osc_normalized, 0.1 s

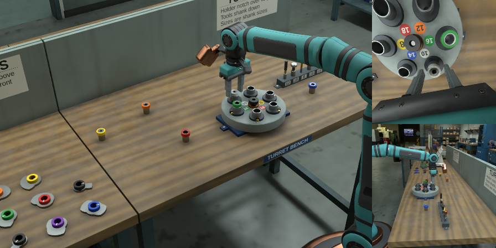R 660 154 95, 1 0 -100, -18 98 0, 48. Base. Camera -675 1038 1102, 72 -37 -59, -47 -88 -3

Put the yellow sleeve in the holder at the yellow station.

[0.004, 0.013, 0.065, 0.000, 0.000, 0.000, 0.12, 0.000, 0.000, 0.000]
